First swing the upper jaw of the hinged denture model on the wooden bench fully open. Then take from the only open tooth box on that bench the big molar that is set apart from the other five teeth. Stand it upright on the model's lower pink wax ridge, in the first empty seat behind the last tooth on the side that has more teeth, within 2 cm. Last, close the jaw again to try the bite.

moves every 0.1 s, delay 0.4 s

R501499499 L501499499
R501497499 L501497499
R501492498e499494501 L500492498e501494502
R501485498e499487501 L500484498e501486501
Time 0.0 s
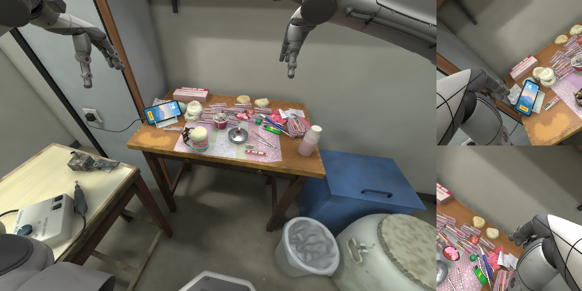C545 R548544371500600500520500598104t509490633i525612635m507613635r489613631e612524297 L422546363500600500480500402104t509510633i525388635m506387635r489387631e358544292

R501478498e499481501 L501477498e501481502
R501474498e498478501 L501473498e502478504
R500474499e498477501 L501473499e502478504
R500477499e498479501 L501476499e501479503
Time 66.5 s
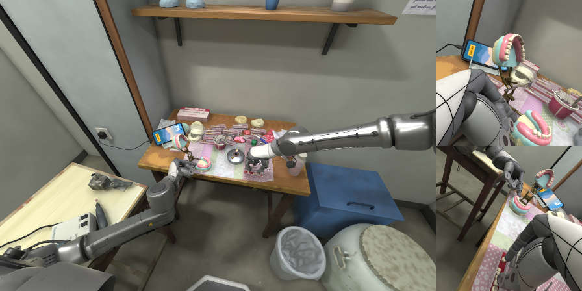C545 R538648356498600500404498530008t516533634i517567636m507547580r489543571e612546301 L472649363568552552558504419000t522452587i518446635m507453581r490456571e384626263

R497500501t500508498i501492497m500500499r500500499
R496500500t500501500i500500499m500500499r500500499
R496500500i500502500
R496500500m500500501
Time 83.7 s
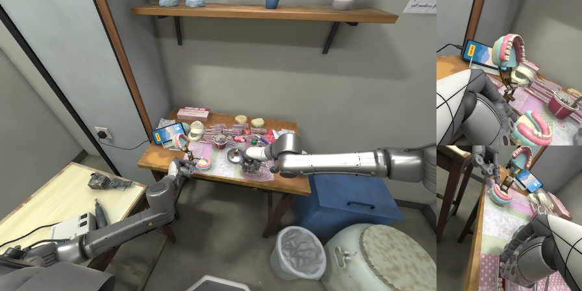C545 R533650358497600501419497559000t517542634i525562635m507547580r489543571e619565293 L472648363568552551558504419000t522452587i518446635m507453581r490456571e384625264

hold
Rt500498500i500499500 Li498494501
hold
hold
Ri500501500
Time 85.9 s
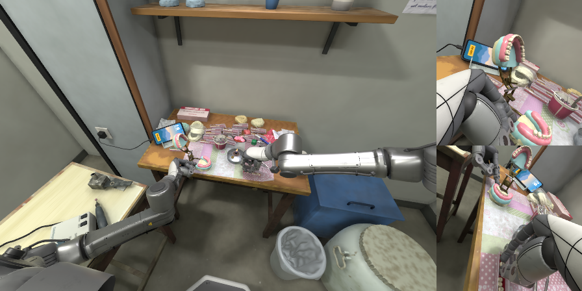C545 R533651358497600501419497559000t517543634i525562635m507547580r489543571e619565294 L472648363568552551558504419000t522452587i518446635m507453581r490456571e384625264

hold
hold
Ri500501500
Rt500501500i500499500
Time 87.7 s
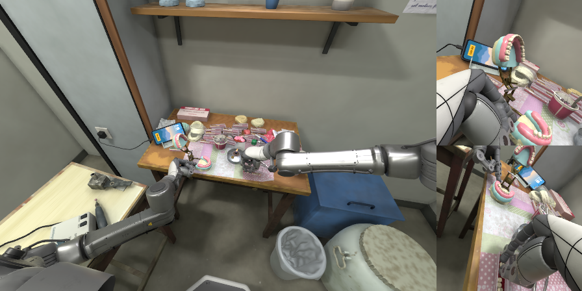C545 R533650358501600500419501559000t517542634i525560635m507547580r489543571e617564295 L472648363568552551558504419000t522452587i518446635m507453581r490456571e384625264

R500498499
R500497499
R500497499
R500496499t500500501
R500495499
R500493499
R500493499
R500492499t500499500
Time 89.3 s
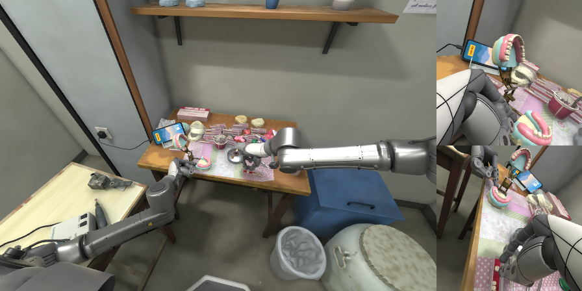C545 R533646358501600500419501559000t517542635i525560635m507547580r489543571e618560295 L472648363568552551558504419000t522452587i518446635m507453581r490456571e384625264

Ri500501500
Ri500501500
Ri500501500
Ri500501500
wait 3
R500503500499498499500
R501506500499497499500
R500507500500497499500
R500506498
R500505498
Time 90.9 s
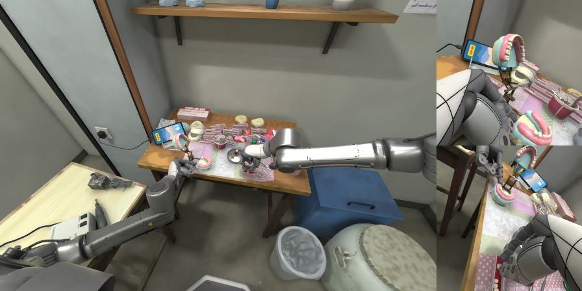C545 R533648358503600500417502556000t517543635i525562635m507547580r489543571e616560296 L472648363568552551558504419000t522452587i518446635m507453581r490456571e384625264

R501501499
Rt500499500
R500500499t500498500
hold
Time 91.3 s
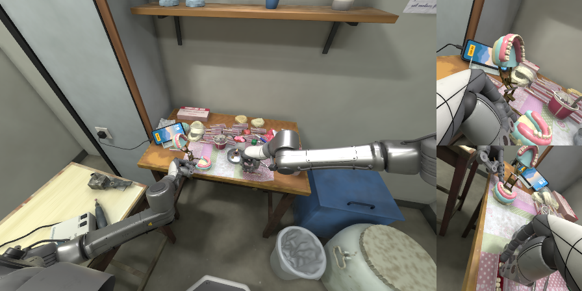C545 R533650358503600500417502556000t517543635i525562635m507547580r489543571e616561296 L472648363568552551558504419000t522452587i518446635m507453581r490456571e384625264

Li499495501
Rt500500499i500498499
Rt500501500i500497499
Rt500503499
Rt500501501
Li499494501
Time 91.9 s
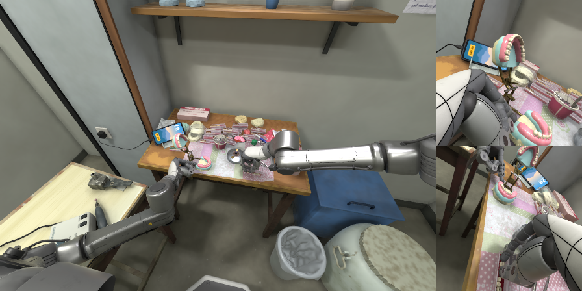C545 R533650358503600500417502556000t517541634i525562635m507547580r489543571e616562296 L472648363568552551558504419000t522452587i518446635m507453581r490456571e384625264

Rt500501500i500498499
hold
hold
hold
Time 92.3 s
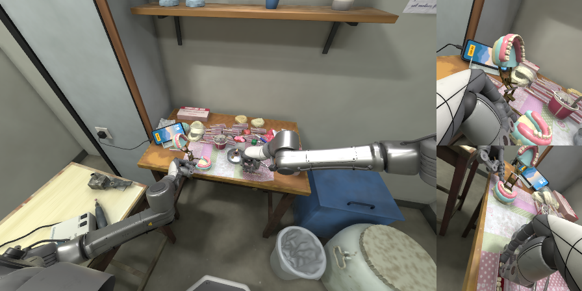C545 R533650358503600500417502556000t517542635i525560634m507547580r489543571e616562296 L472648363568552551558504419000t522452587i518446635m507453581r490456571e384625264

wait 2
R500499499
R500498499
hold
R500497499i500498499
R500496499i500498499
R500496499
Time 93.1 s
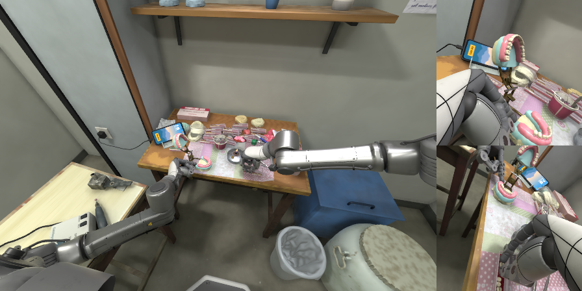C545 R533650358503600500417502556000t517542635i525560634m507547580r489543571e616562296 L472648363568552551558504419000t522452587i518446635m507453581r490456571e384625264

R500497499
hold
hold
hold
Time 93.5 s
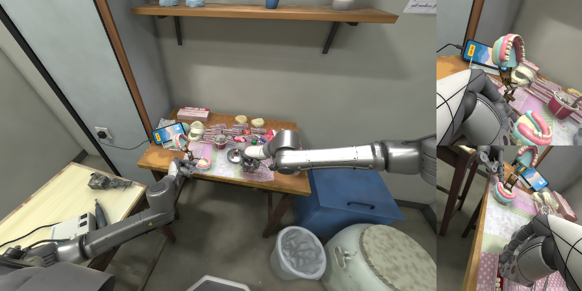C545 R533649358503600500417502556000t517543634i525558633m507547580r489543571e616561296 L472648363568552551558504419000t522452587i518446635m507453581r490456571e384625264

R500496499
R500493499500499500500
R500492499500494501500 Li498493501
R499494498500489501500e491473510
R499495498500486502500
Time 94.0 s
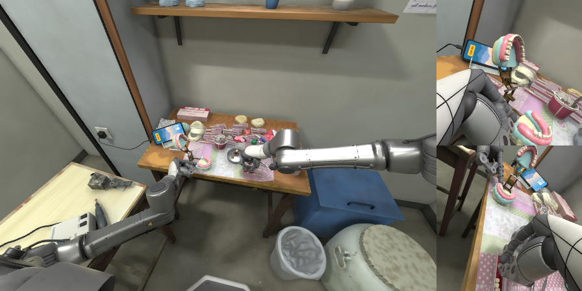C545 R533649358503600500417502556000t517543634i525557633m507547580r489543571e616561296 L472648363568552551558504419000t522452587i518446635m507453581r490456571e384625264

R499496498500487502500
R499497499500492501500
hold
hold
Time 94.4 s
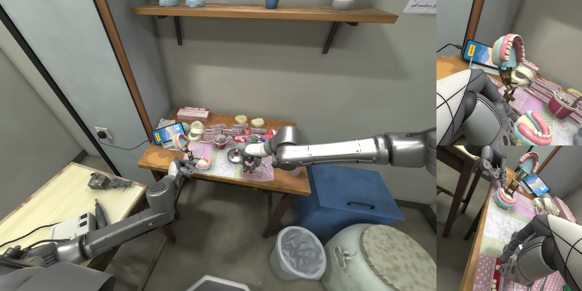C545 R533646358501600500412501547000t517543634i525557633m507547580r489543571e614551299 L472647363568552551558504419000t522452587i518446635m507453581r490456571e383625264

Li499494501
R500499499
Rt499495501i500508503
Rt496479503i500525506
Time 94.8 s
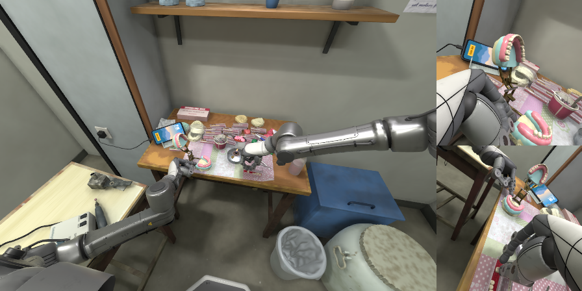C545 R533645357500600500408500538000t517543634i525557633m507547580r489543571e612547301 L472647363568552551558504419000t522452587i518446635m507453581r490456571e383625264

Rt494461502i496541504
Rt493456498i492542498
Rt495468495i493528495m500500501
Ri495513496
hold
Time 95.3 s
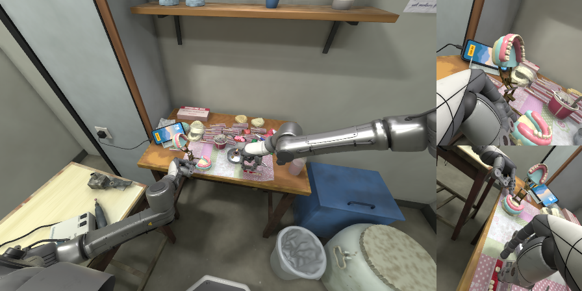C545 R533645358500600500408500538016t515529637i526576638m507547580r489543571e612547301 L472647363568552551558504419000t522452587i518446635m507453581r490456571e383625264

hold
hold
hold
Li499495501
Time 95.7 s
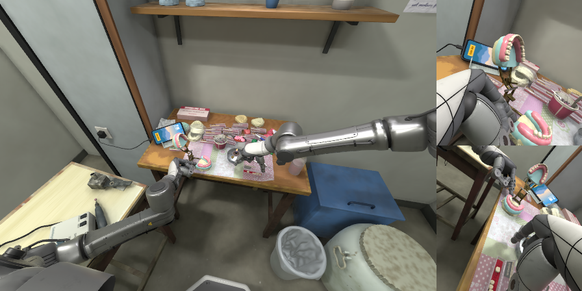C545 R533645358500600500408500538073t509491633i517611634m507547580r489543571e612547301 L472647363568552551558504419000t522452587i518446635m507453581r490456571e383625264

hold
Rt501506501i500492501
R500501499t502510501i500489501
R500503499t502511501i500488501
R500505498t502510500i500490499
R500504498t502510498i500489496
R500504499t502510494i499490492
R500503499t503510491i500490490 Li499494501
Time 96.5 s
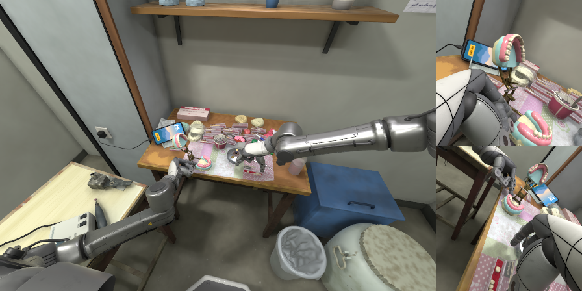C545 R533646358500600500408500538061t510498634i517602635m507547581r489543571e612547301 L472647363568552551558504419000t522452587i518446635m507453581r490456571e383625264

Rt502510491i500491493
Rt502510494i501491497
Rt502509497i501490499
Ri501490500
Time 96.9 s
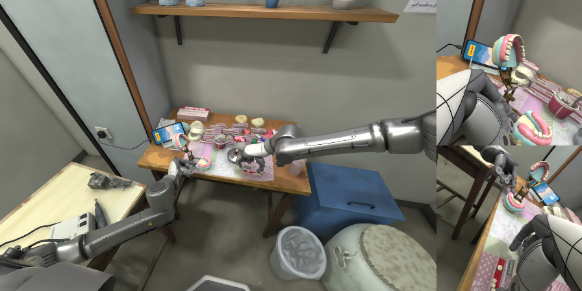C545 R533648358500600500408500538040t513512630i516587629m507547581r489543571e611549301 L472647363568552551558504419000t522452587i518446635m507453581r490456571e383625264

Rt501504500i501489500
Rt500504500i501490500
Rt501505500i501495500
Rt501507500i500496500
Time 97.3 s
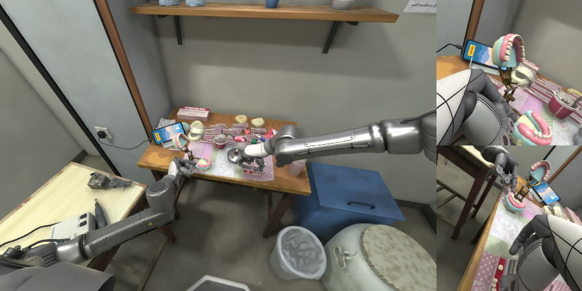C545 R533648358500600500408500538020t515524622i518573624m507547580r489543571e611549301 L472647363568552551558504419000t522452587i518446635m507453581r490456571e383625264

Rt501509500i500498500
Rt500501500i500498499
Rt500506498i501491496m500500498r500500499
Rt500502500i500499500m499500500r500500501
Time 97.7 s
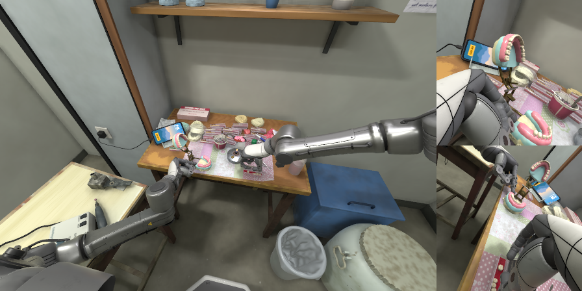C545 R533648358500600500408500538011t516529622i519565624m507547580r489543571e611549301 L472647363568552551558504419000t522452587i518446635m507453581r490456571e383625264

Rt501504501m500500501r500500501
Rt500501500i500501500m500500501r500501500
Rt500507497i501493496m500500497r500500497
R500500498500499501500t500501500i500501500m500501500r500500499 Li498493501
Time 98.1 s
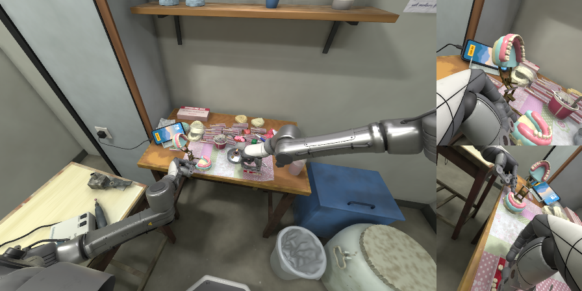C545 R533648358500600500408500538000t517536621i519559622m507547579r489543571e611549301 L472647363568552551558504419000t522452587i518446635m507453581r490456571e383625264

R499503498501498502500m500500501r500500501
R498505499502497504500
R498506499r500500501
R499506499
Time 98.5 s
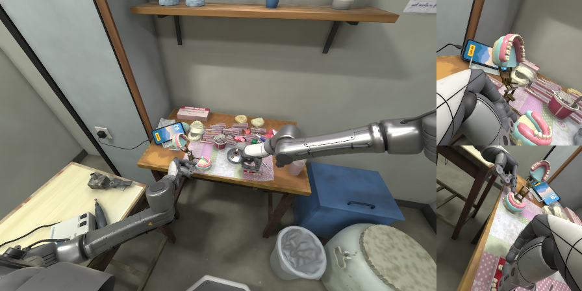C545 R533648358500600500408500538000t518540621i520558621m507547578r489544570e611549301 L472647363568552551558504419000t522452587i518446635m507453581r490456571e383625264

R500506499 Li499494501
R500504499
R500503499
hold
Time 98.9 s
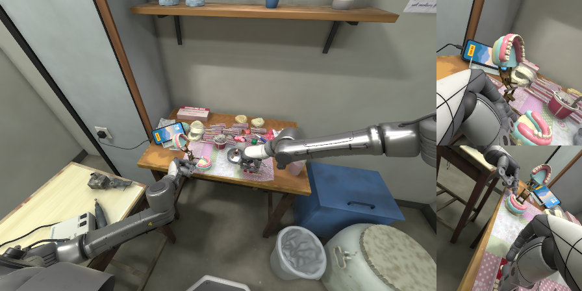C545 R532650358496600501407496535000t518539622i519562623m507547580r489544571e612551301 L472647363568552551558504419000t522452587i518446635m507453581r490456571e383625264

R500501498
hold
hold
hold
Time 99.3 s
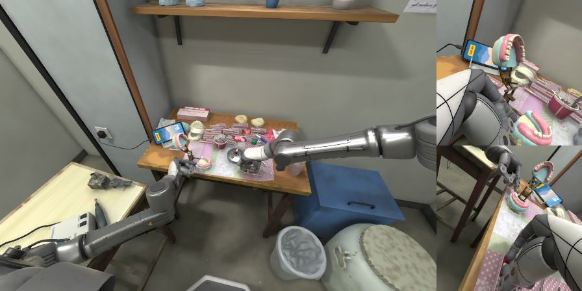C545 R532652358496600501407496535000t518539622i519562623m507547580r489544571e611553301 L472647363568552551558504419000t522452587i518446635m507453581r490456571e383625264

hold
Rt500503500i500497500
Rt501504501i500496501
Ri500496500
R500500499t500499500i500498500
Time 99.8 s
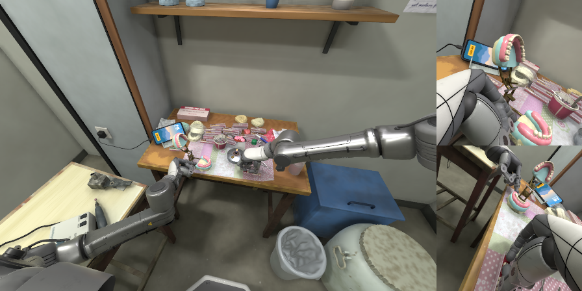C545 R532653358496600501407496535000t518539622i519562623m507547580r489544571e611553301 L472647363568552551558504419000t522452587i518446635m507453581r490456571e383625264

Rt500503498i500497498r500500499
Rt501505497i501495497m500500497r500500497
Rr500500497
Rt501507498m500500496r500500497
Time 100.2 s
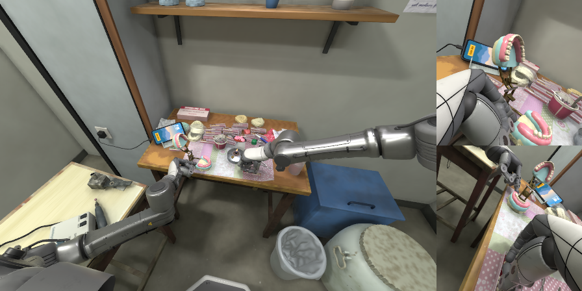C545 R532653358496600501407496535000t518541623i519560624m507547580r489544571e611553301 L472647363568552551558504419000t522452587i518446635m507453581r490456571e383625264

Rt501507498i501494497m500500497r500500497
Rm500500497r500500497
R500498499m500500497r500500497 Li499495501
R500497499t500506498m500500497r500501497
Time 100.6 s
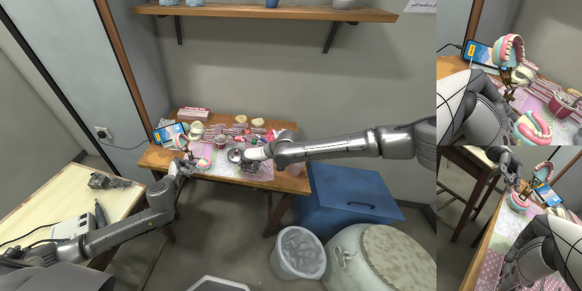C545 R532653358496600501407496535000t518541622i519559624m507547578r489544569e611553301 L472647363568552551558504419000t522452587i518446635m507453581r490456571e383625264

R500496499i501495498m500500497r500501497
R500495498m500500497r500501497
R500495498m500501497r500501498
R500496499r500501499 Li499494501
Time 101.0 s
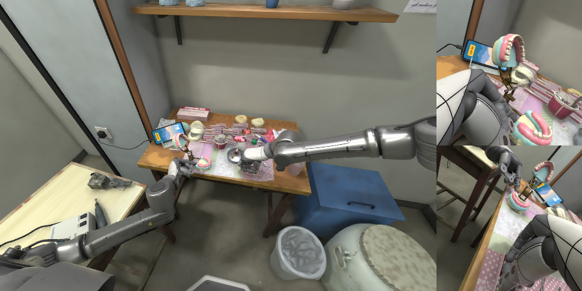C545 R532653358496600501407496535000t518541622i519559624m507547574r489544565e611553301 L472647363568552551558504419000t522452587i518446635m507453581r490456571e383625264

Rm500501499
hold
hold
hold
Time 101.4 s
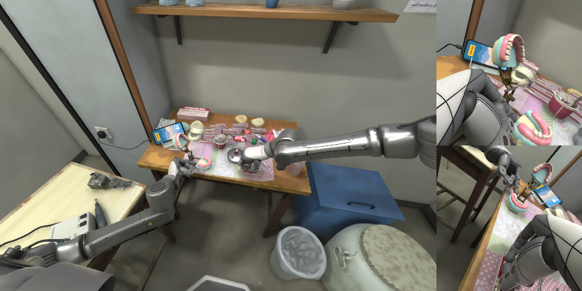C545 R532651357496600502407496535000t518542623i519559624m507547570r489545561e612552301 L472647363568552551558504419000t522452587i518446635m507453581r490456571e383625264

R500499498
hold
R499499498
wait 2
R500498498e497496502
R499490498500503500500
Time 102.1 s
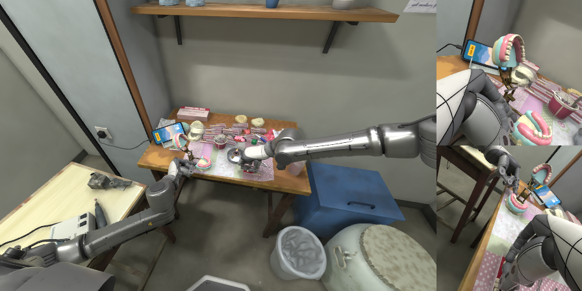C545 R532651357496600501407496535000t518542623i519559624m507548569r489546561e612552301 L472647363568552551558504419000t522452587i518446635m507453581r490456571e383625264

R497481499500506500500
R493477498500510500500
R488475498500513500500
R484478498500517500500 Li499494501
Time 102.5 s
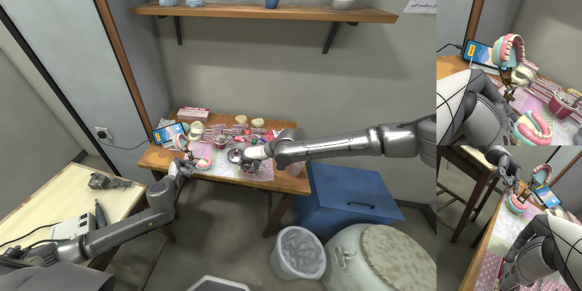C545 R531650357496600501407496537000t518542623i519559624m507548569r489546561e611551301 L472648363568552551558504419000t522452587i518446635m507453581r490456571e384626263

R480483500500519501500
R478489501501519501500
R477494501501519501500
R477497500500519500500
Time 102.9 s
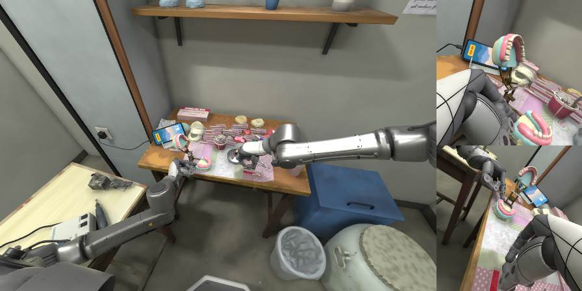C545 R528642357497600502413497550000t518542623i519559624m507548569r489546561e615552298 L472648363568552551558504419000t522452587i518446635m507453581r490456571e384626263

R476498500500519500500
R476499501501519500500e478524509
R476499501501519500500e474521511
R476499500501519500500e472519511
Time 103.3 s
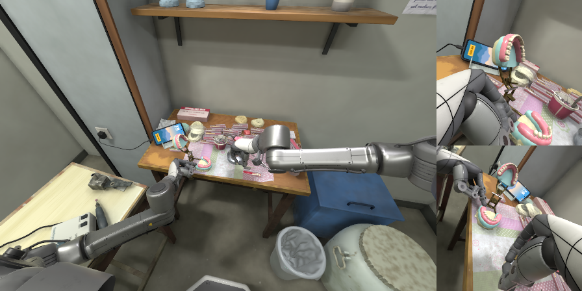C545 R519638358497600503431496572000t518542623i519559624m507548569r489546561e614566297 L472648363568552551558504419000t522452587i518446635m507453581r490456571e384626263

R476498500501519500500
R476499500500519500500
R476499501500519500500
R476499501500519500500
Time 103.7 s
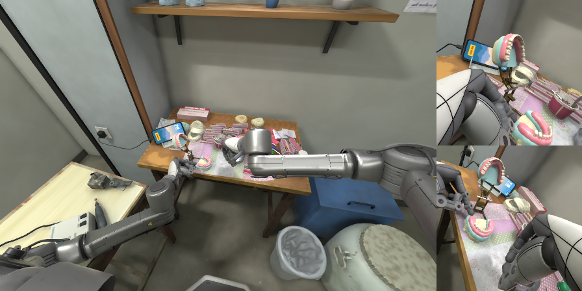C545 R509636359498600503453496588000t518542623i519559624m507548569r489546561e606574300 L472647363568552551558504419000t522452587i518446635m507453581r490456571e384625264

R476499501500519500500
R476500500500519499500
R477501500501518499500e459507507
R478502500501517500500e461506505
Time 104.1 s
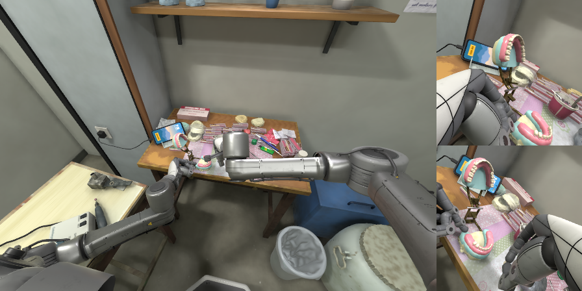C545 R498636360498600504483496598000t518542623i519559624m507548569r489546561e588583306 L472647363568552551558504419000t522452587i518446635m507453581r490456571e384625264

R480504500501516500500
R482507501500514500500
R485510501500511500500
R490512500500507500500
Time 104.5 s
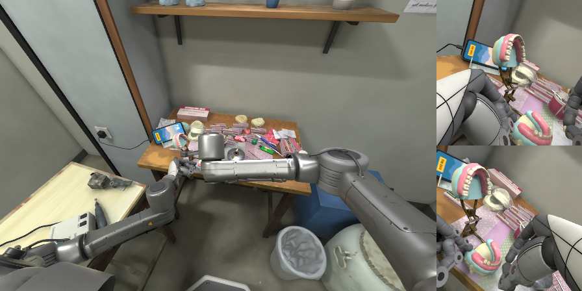C545 R489636361500600504506496600000t518542623i519559624m507548569r489546561e576586308 L472647363568552551558504419000t522452587i518446635m507453581r490456571e384625264

R495511500501504500500
R498506500
hold
Li498494501
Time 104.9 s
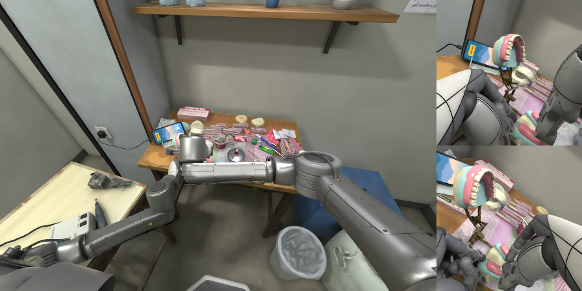C545 R482640361500600504525496597000t518542623i519559624m507548569r489546561e562589308 L472647363568552551558504419000t522452587i518446635m507453581r490456571e384625264

R501499499
hold
hold
hold
R502499500
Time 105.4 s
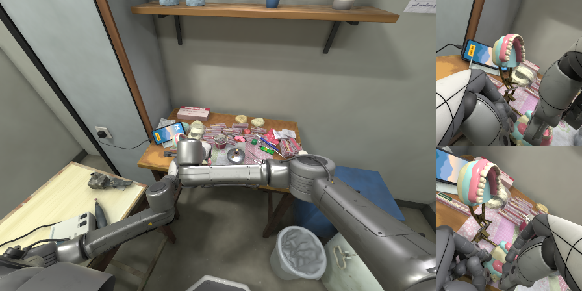C545 R481642361500600504527496596000t518542623i519559624m507548569r489546561e559591307 L472647363568552551558504419000t522452587i518446635m507453581r490456571e384625264

hold
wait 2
R500501499
R501502499
R501503499
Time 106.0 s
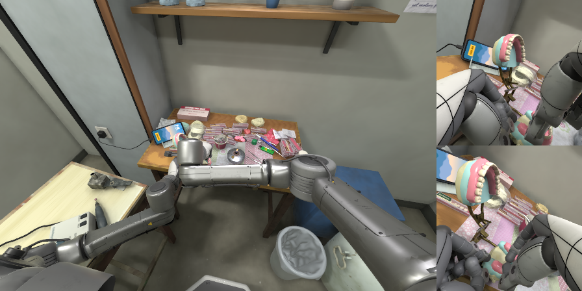C545 R481642362500600504527496596000t518542623i519559624m507548569r489546561e559591307 L472647363568552551558504419000t522452587i518446635m507453581r490456571e384625264

R501502499
R500502498
R501501499
R501501499
hold
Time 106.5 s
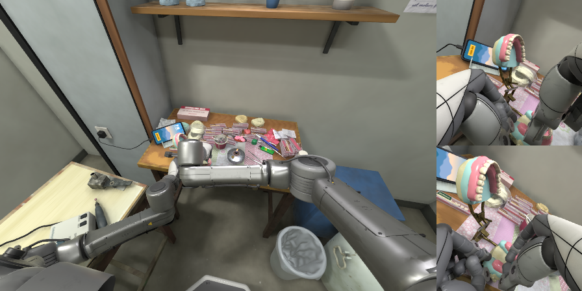C545 R482643362500600504527496596000t518542623i519559624m507548569r489546561e559592307 L472647363568552551558504419000t522452587i518446635m507453581r490456571e384625264

hold
hold
R500500499
hold
